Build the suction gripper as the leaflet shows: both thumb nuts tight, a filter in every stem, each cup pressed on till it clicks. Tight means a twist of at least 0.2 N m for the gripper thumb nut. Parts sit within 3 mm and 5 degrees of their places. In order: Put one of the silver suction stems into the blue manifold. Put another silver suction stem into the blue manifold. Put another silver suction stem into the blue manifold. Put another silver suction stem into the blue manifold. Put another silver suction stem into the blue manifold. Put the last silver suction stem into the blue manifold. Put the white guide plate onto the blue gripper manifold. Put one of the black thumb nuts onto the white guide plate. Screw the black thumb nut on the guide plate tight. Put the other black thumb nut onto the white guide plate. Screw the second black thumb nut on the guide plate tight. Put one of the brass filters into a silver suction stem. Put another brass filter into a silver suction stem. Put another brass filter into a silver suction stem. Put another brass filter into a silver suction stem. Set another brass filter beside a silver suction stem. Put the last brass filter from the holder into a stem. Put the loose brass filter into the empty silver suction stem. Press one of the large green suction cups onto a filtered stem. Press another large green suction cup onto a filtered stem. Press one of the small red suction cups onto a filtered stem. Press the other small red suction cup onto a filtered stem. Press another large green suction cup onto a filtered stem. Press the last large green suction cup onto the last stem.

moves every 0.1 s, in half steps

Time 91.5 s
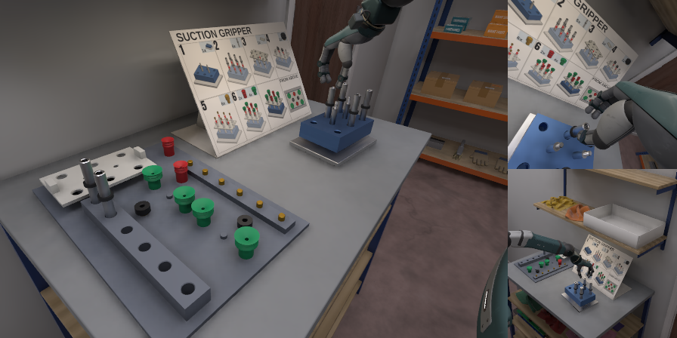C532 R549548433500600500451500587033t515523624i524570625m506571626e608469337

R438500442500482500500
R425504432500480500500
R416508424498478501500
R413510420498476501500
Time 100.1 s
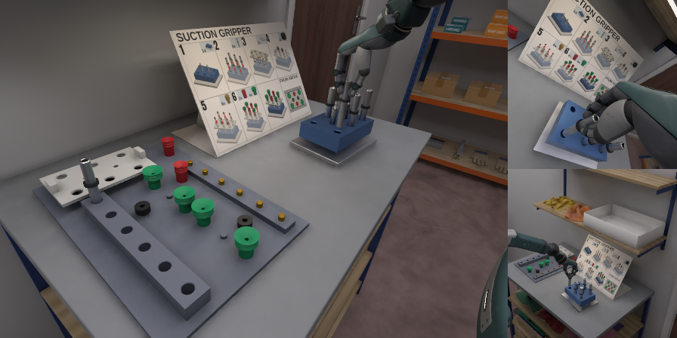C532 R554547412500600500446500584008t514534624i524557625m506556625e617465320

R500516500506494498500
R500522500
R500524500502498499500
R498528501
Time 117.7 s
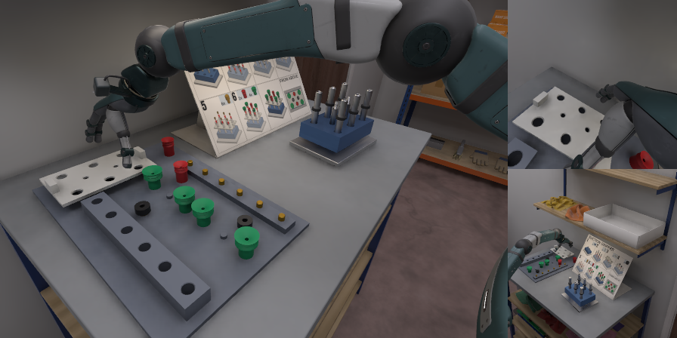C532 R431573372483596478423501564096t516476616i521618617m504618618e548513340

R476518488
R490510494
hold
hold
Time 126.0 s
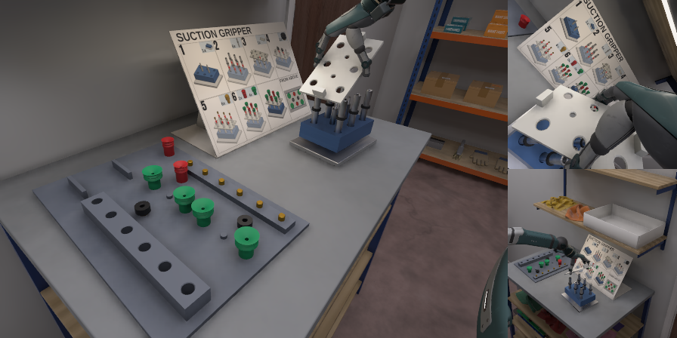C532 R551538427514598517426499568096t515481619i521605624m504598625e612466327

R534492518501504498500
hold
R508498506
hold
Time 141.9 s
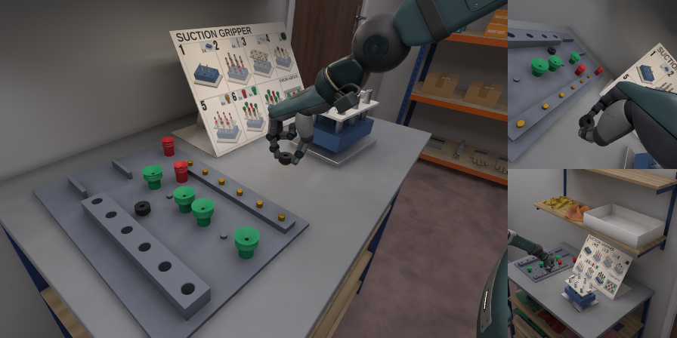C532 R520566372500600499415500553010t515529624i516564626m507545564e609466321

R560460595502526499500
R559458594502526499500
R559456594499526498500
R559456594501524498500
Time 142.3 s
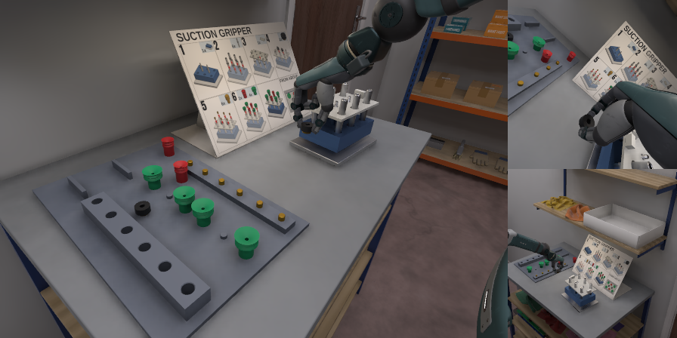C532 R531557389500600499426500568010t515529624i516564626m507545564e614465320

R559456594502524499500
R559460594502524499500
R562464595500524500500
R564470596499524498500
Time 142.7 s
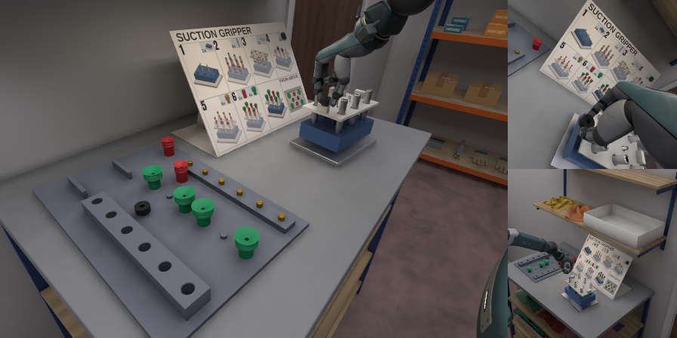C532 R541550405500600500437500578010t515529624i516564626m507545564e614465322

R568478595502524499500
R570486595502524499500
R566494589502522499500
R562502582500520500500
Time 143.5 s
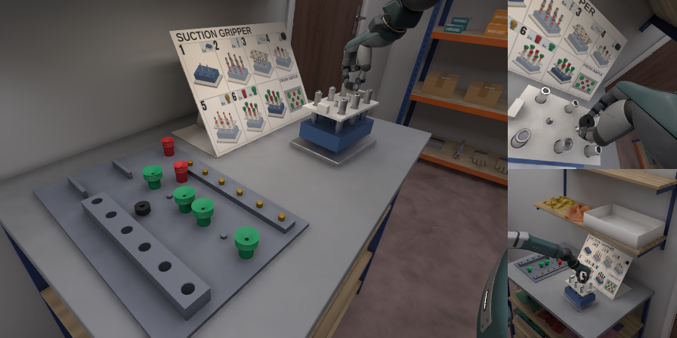C532 R562550434500600500459500591010t515529624i516564626m507545564e612467333

R508510506
R503504503500500500500t502511497m500500499
hold
hold
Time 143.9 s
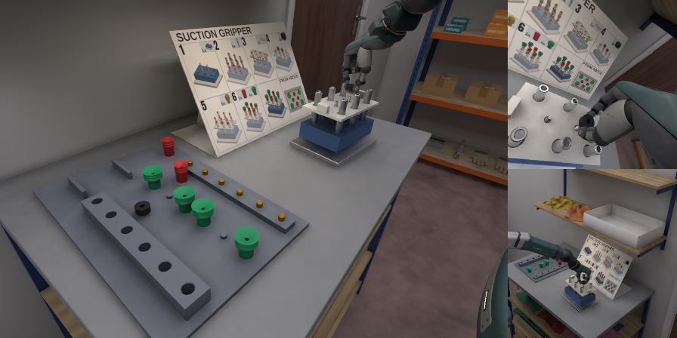C532 R563551435500600500459500591010t516529624i516564626m507545563e612467334

R502506499t502513497i502486496
R502514501t502520494i503480493
R501520502t502521493i503479492
R500518500i503478492
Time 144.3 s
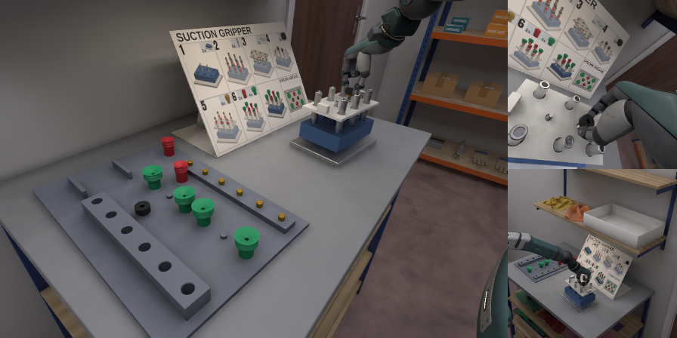C532 R563554435500600500459500591010t516529624i516563626m507545563e611468335

R500516500
R500514500
R500510500
hold
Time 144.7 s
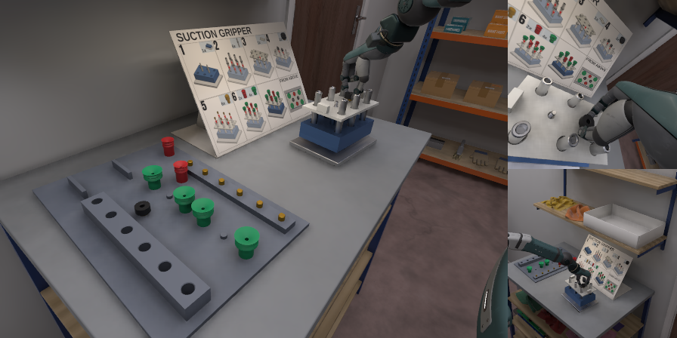C532 R563556435500600500459500591010t516529624i515563626m507545563e611468336

hold
Rt501515496i502485496m500500501
Rt500501499i500499499m500500502
Rt500495500i500505500m500500503
Rt496496500i504504500
Rt491499500i510501500m500500502
Rt486504500i513496500m500500502
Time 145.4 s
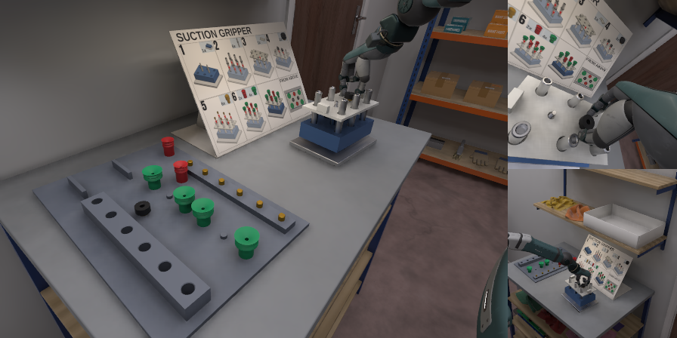C532 R563556435500600500459500591016t513525624i519567626m507545566e611468336

Rt487507500i513494500
Rt494509500i506492499m500500502
Rt504512499i498488497
Rt511516498i492484495
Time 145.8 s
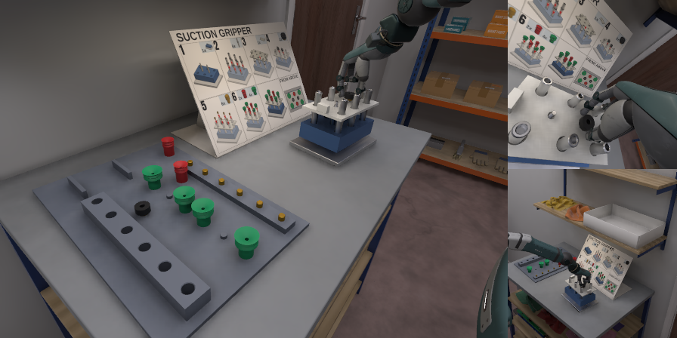C532 R563556435500600500459500591003t502533625i530558625m507545568e611468336

Rt514511499i492487496
Rm500500501
Rt514511497i493488495
Ri493487494
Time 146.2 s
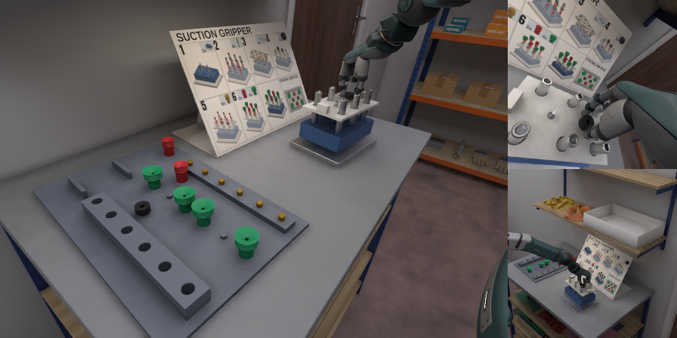C532 R563556435500600500459500591004t505532625i527559626m507545569e611468336

Rt513514496
Rt513515495i494486494
Rt513517494i495485494
Ri495484494
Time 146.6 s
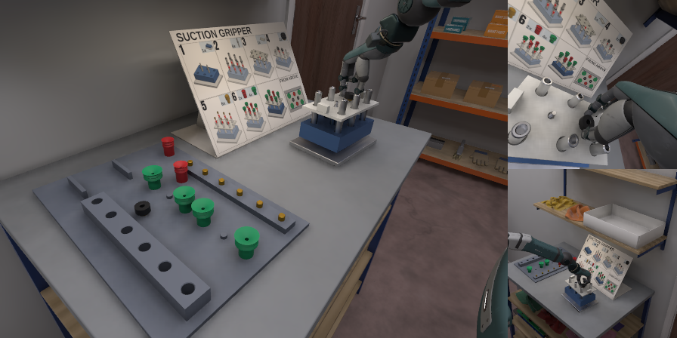C532 R563556435500600500459500591009t511529625i521562626m507545569e611468336

Rt511519494
Rt505501499i497500500
Rt503499499i499503500
Rt502497499i499505500
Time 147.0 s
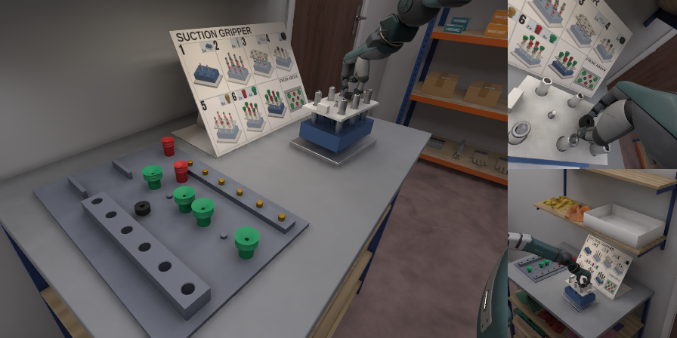C532 R563556435500600500459500591013t517527625i515564626m507545569e611468336

Rt499498500i501503500
Rt493499500i507501500
Rt486502500i512497500
Rt484506500i514494500
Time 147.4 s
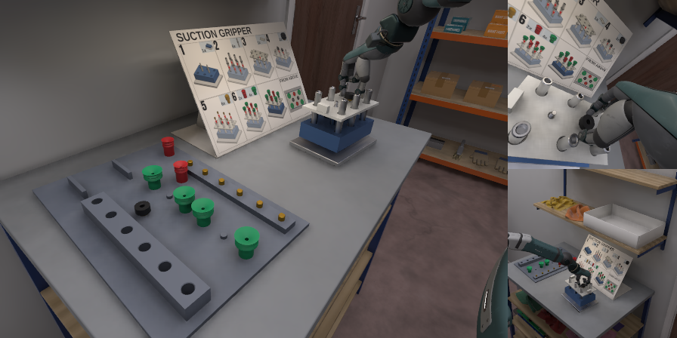C532 R563556435500600500459500591015t511525625i521566626m507545569e611468336

Rt490508500i510493499
Rt500511499i502490498
Rt509515498i494486496
Rt512516497i491484495
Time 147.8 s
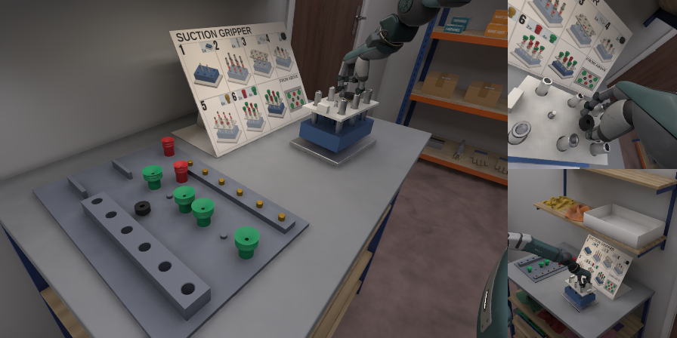C532 R563556435500600500459500591003t503534624i530558625m507545569e611468336

Rt514511499i493487496
Rt514511498i494487495
Rt514512497i494487494
Rt514513496i493486494
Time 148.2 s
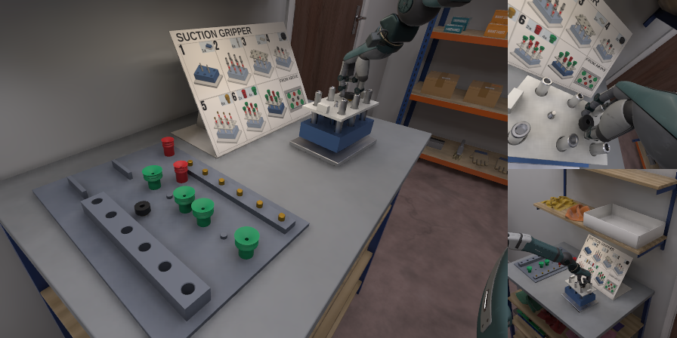C532 R563556435500600500459500591005t505532625i527559626m507545569e611468336

Rt514514495i493486493
Rt514516495i493485494
hold
Rt512519494
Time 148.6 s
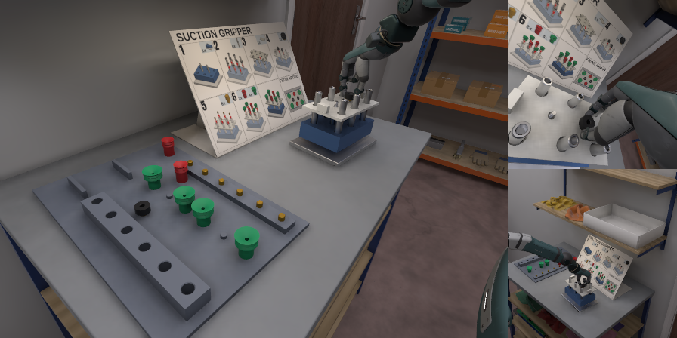C532 R563556435500600500459500591011t511528625i518563626m507545569e611468336

hold
Rt505500499i498501500
Rt503497499i498504499
Rt502497499
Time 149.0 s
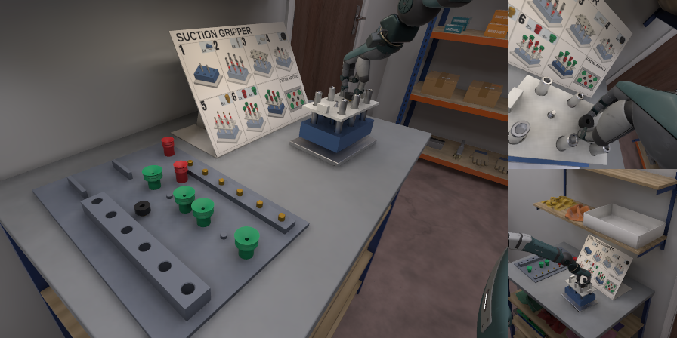C532 R563556435500600500459500591014t516526625i515565626m507545569e611468336

R500500500t497498500i504502500
Rt489501500i510499500
Rt484505500i514495500
Rt486507500i513493500
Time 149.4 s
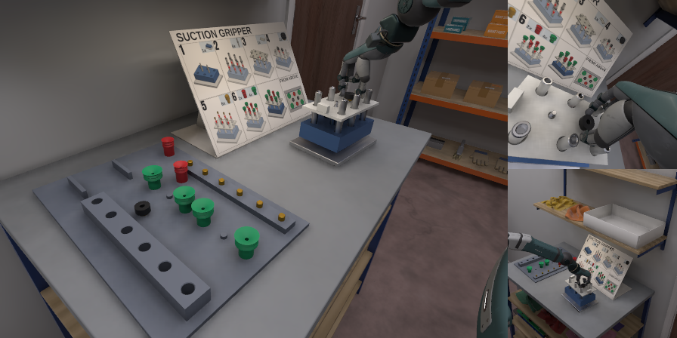C532 R563556435500600500459500591014t507526625i524565626m507545569e611468336

Rt495510499i505492499
Rt506514499i497488497
Rt512517498i492484495
Rt514511499i492486496
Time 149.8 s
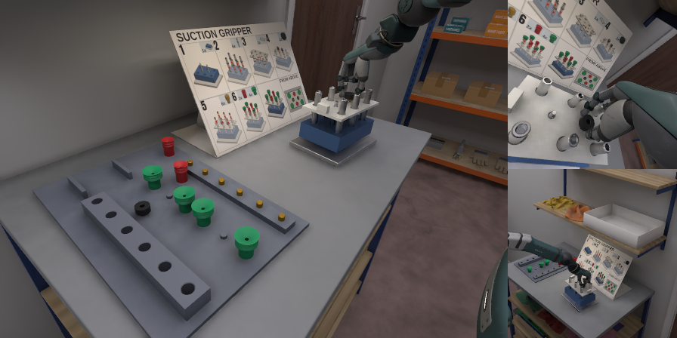C532 R563556435500600500459500591002t502534624i530558625m507545569e611468336

Rt514510498
Rt515511498i493486495
Rt514513497i493486494
Rt514514495i493485493
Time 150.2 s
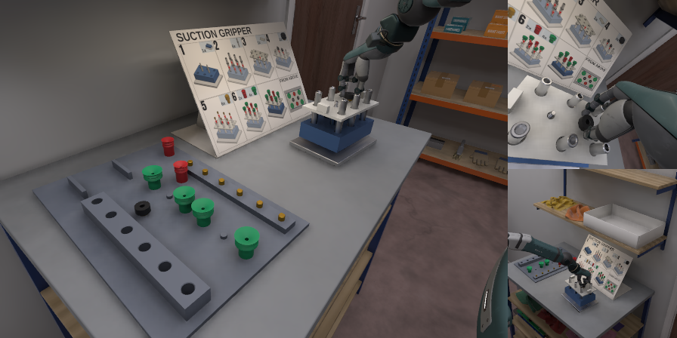C532 R563556435500600500459500591006t507531625i526560626m507545569e611468336

Rt513516495i493485493
Rt512517494i494484493
Rt511518494
hold
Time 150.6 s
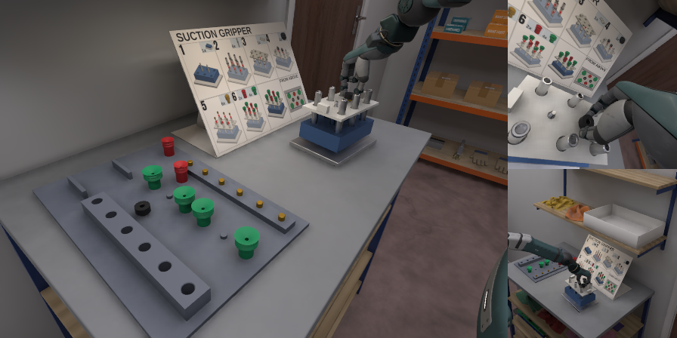C532 R563556435500600500459500591010t515529625i517563626m507545569e611468336

Rt503500499i498500500
Rt502497499i499503500
Rt501496499i499504500
Rt498497500i502503500
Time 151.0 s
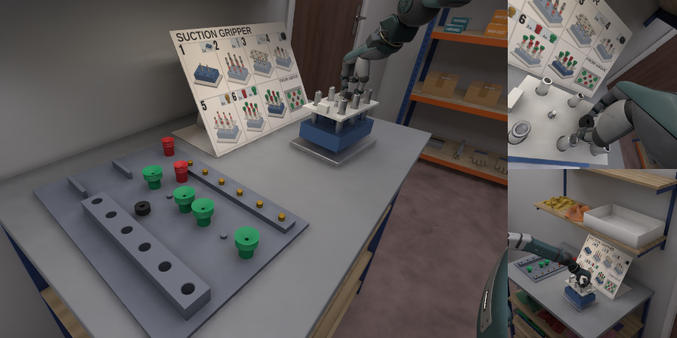C532 R563556435500600500459500591014t518526624i515566626m507545569e611468336

Rt491500500i508501500
Rt485504500i513497500
Rt485507500i514494500
Rt491508500i508492499
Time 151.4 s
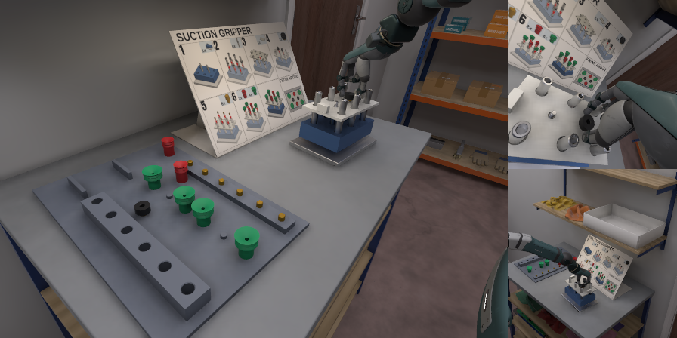C532 R563556435500600500459500591012t504528624i528564626m507545569e611468336

Rt502511500i500489498
Rt510515498i493485495
Rt512516497i491484495
Rt514510499i493487496
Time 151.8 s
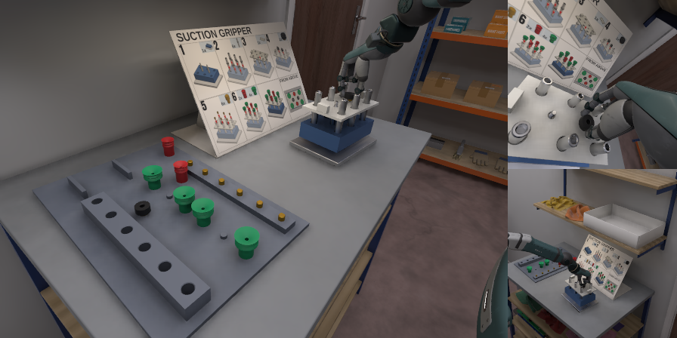C532 R563556435500600500459500591002t503535624i528558625m507545569e611468336

Rt514510498i494487495
Rt514511497i494487494
Rt513513496i493486494
Rt513515495
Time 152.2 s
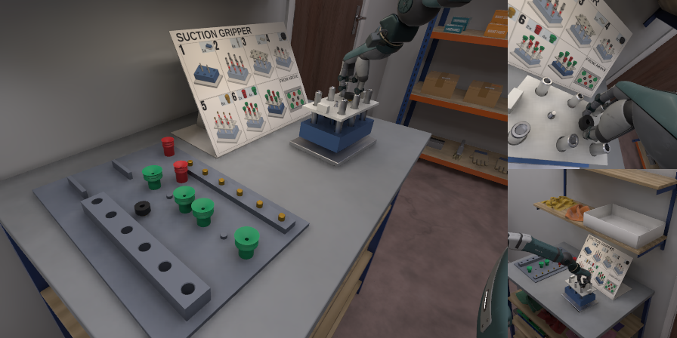C532 R563556435500600500459500591007t507531625i524560626m507545569e611468336

Rt513516494i495485493
Rt512518494i496484494
hold
Rt509519494
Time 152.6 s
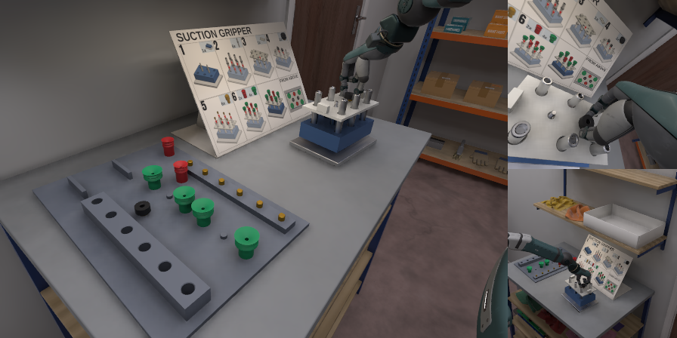C532 R563556435500600500459500591010t514529625i517563626m507545569e611468336

Rt504499500i498502500
Rt502496500i498505500
Rt501496499
Rt495498499i505502499
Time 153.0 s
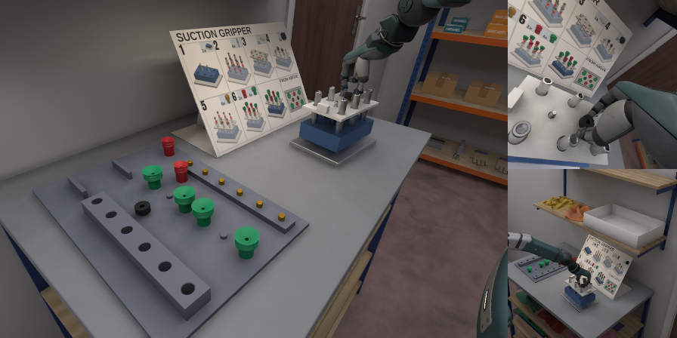C532 R563556435500600500459500591015t517526625i515567626m507545569e611468336

Rt488502500i512498500
Rt484506500i515495500
Rt488508500i511493500
Rt497510500i503491499
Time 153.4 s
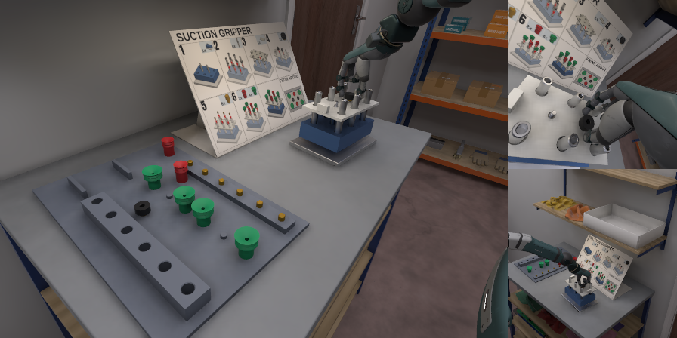C532 R563556435500600500459500591010t502529625i530563626m507545569e611468336

Rt507514499i495486497
Rt512516497i492483494
Rt514511498i493487495
Ri493487495
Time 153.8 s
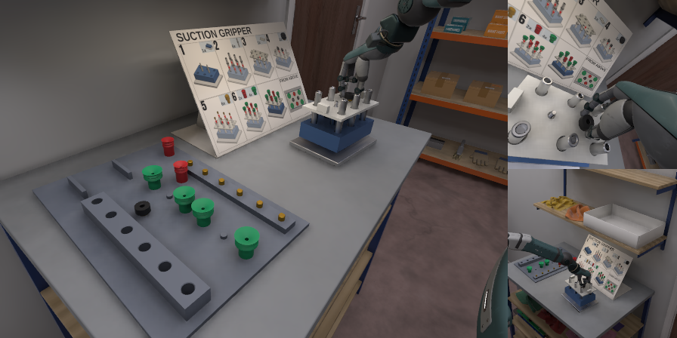C532 R563556435500600500459500591002t504534625i529557625m507545569e611468336

Rt514511497i492487494
Rt514512496i492487494
Rt514514496
Rt514515495i494485494
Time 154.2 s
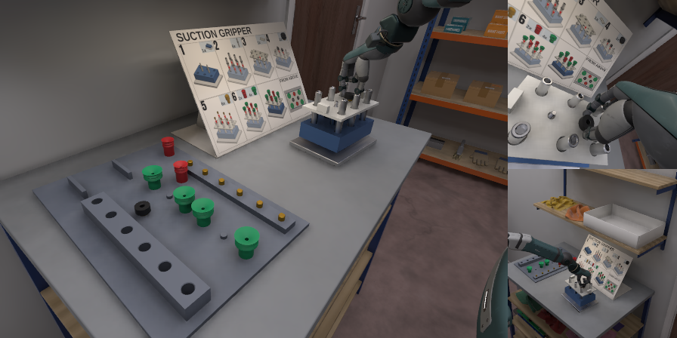C532 R563556435500600500459500591008t508530625i524561626m507545569e611468336

Rt513517494i495484493
Rt512518494i496484494
Ri498483494
Rt504501500i497501500
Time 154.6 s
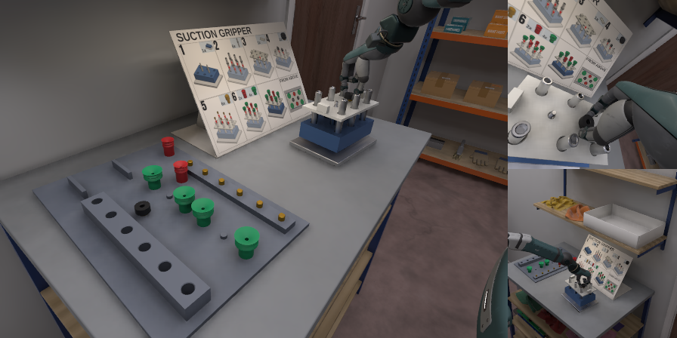C532 R563556435500600500459500591011t514528625i517563626m507545569e611468336

R500500500t503498500i498504500
Rt503497499i499504499
Rt498498499i503503499
Rt490500500i509500500
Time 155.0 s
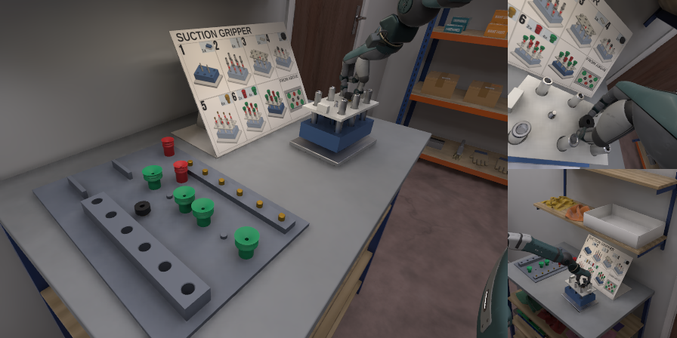C532 R563556435500600500459500591016t517525625i516567625m507545569e611468336

Rt485504500i514496500
Rt485507500i513493500
Rt493509499i506492499
Rt504512499i498488498
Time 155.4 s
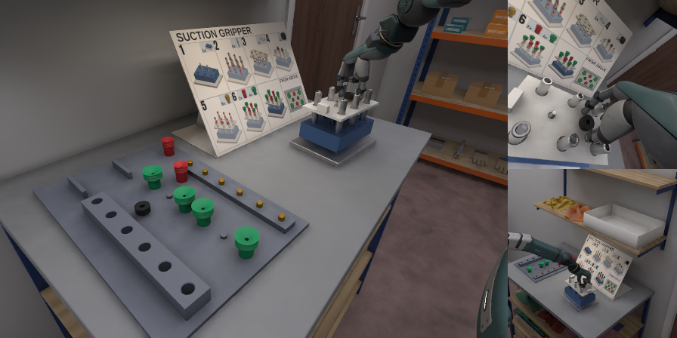C532 R563556435500600500459500591007t501531625i531561625m507545569e611468336

Rt511516498i492484496
Rt514512499
Rt514511498i493487495
hold
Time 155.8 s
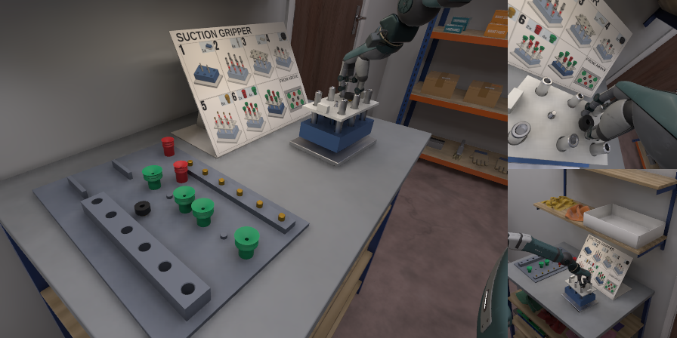C532 R563556435500600500459500591004t504533625i528558626m507545569e611468336

Rt514513497i493487494
Rt514514496i493486494
Rt514515495i493486494
Rt514516494i494485493
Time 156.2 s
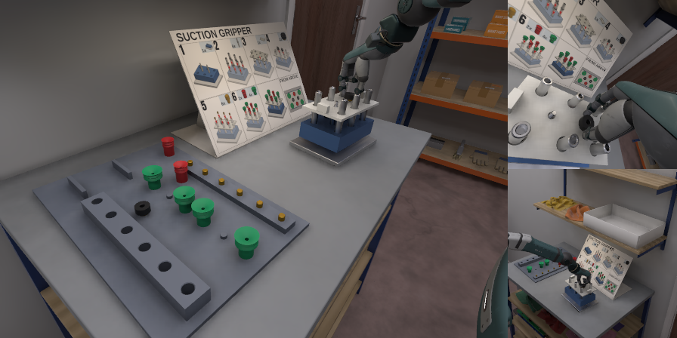C532 R563556435500600500459500591008t508530625i523561626m507545569e611468336

Rt513518494
Ri498483494
Rt506501500i498500500
Rt504499499i498502500
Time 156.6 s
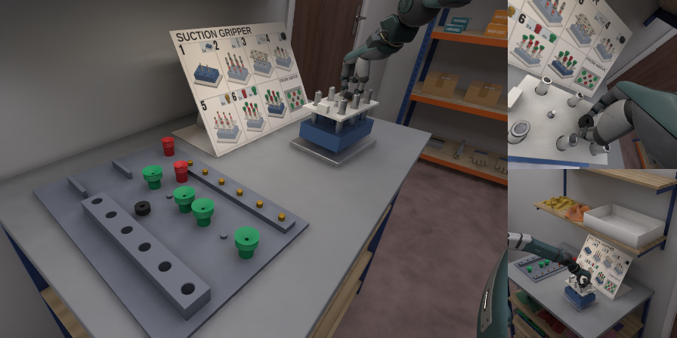C532 R563556435500600500459500591011t515528625i516564626m507545569e611468336

Rt503496500i498504500
Rt501497499i500503499
Rt494499500i507501500
Rt487503500i513497500
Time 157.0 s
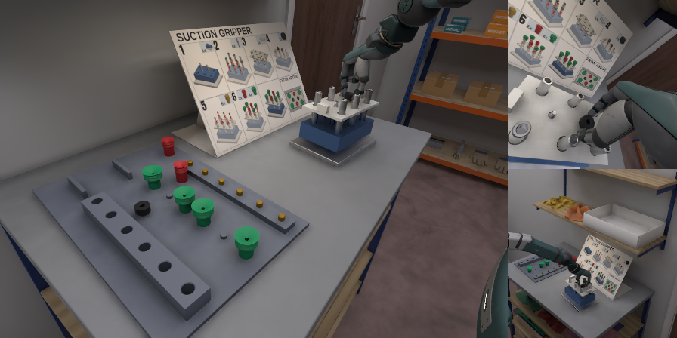C532 R563556435500600500459500591017t516524624i517567625m507545569e611468336

Rt484507500i514494500
Rt489508500i509492500
Rt499511499i501490498
Rt509515498i494486496
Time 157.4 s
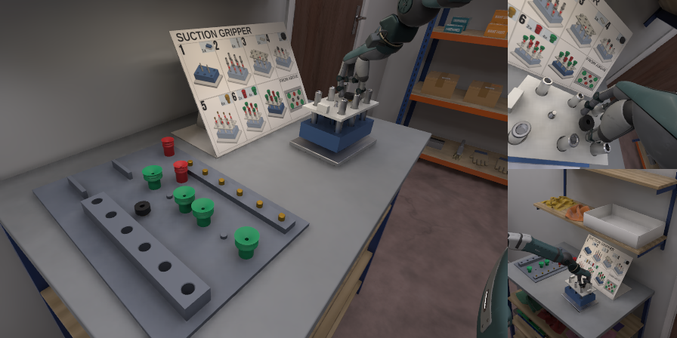C532 R563556435500600500459500591005t501532625i530560626m507545569e611468336

Rt513516497i492483494
Rt515511499i493486496
Rt515510498i493487495
Rt515511497i492486494
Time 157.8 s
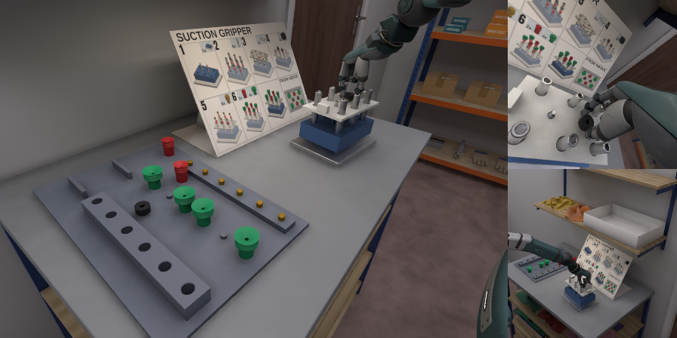C532 R563556435500600500459500591004t504533625i528559626m507545569e611468336

Rt514513496i492486493
Rt513515495i493485493
Rt513517494
Ri496484494
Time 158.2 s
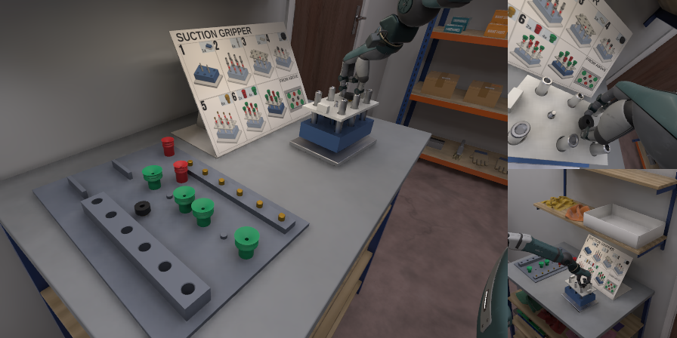C532 R563556435500600500459500591010t511529625i521562626m507545569e611468336

Rt510519494i497483494
hold
Rt503500500i498501500
Rt501496499i499504500
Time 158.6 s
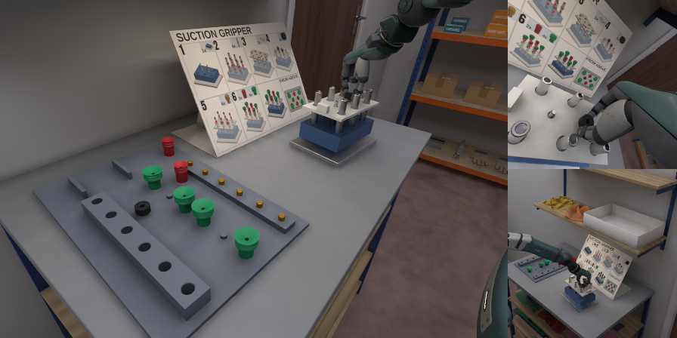C532 R563556435500600500459500591011t517528625i515563626m507545569e611468336

Ri499504500
R500500500t496498499i504503499
Rt489501500i510500500
Rt484505500i514496500
